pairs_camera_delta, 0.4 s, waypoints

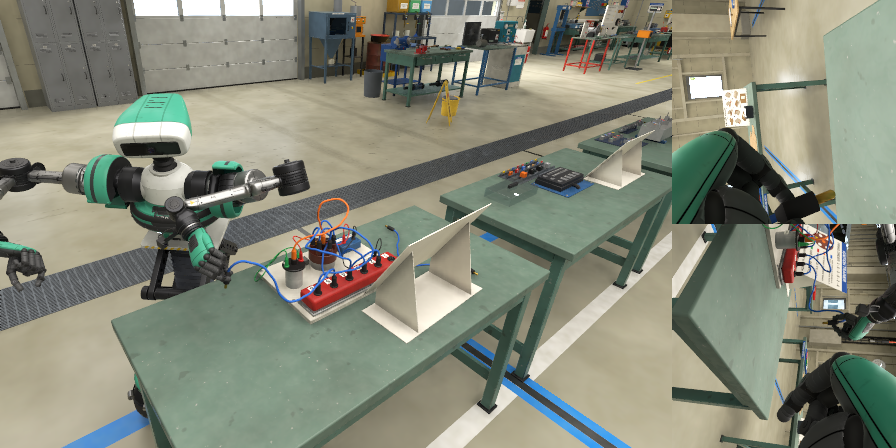R -843 166 1165, 34 90 -28, 92 -26 28, 15, tips 15 26 124, 15 69 125, 6 43 74, -10 40 66, -21 39 59. L -287 134 1119, 73 58 37, -7 -48 88, 3, tips 15 -34 124, 16 -59 125, 7 -45 63, -10 -43 56, -22 -41 51. Base. Camera 917, 4 -88 -48

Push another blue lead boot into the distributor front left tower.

R: position x=+0 y=+0 z=+0 grip=+1 thumb thumb_x=+0 thumb_y=+0 thumb_z=+0 index index_x=+0 index_y=+0 index_z=+0 middle middle_x=+0 middle_y=+1 middle_z=+0 ring ring_x=+0 ring_y=+0 ring_z=+0 little little_x=+1 little_y=+0 little_z=+0 | L: position x=+0 y=+0 z=+0 grip=-3 thumb thumb_x=+2 thumb_y=-18 thumb_z=-6 index index_x=+3 index_y=+16 index_z=-6 middle middle_x=+0 middle_y=+0 middle_z=+1 ring ring_x=+0 ring_y=+0 ring_z=+1 little little_x=+1 little_y=+1 little_z=+1 | base forward=+0 left=+0 turn_left=+0.0
